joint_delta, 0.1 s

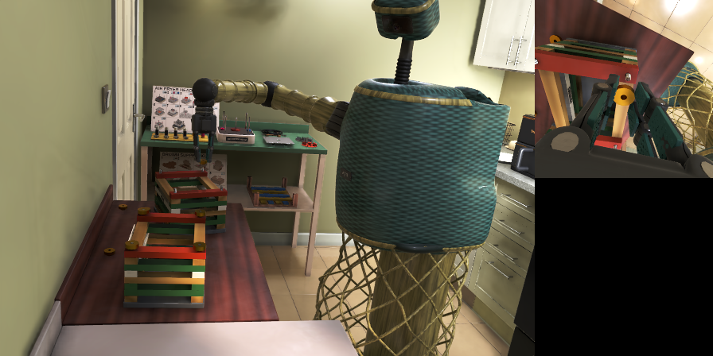R joints 115 85 72 127 103 86 140, 534 -399 200, 3 18 -98, -99 12 -1, 25. Torso joints 673. Base. Camera 990 1166 626, -40 -87 -29, -92 39 9

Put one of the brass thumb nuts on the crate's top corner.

R499508497499496500491475 B500500500
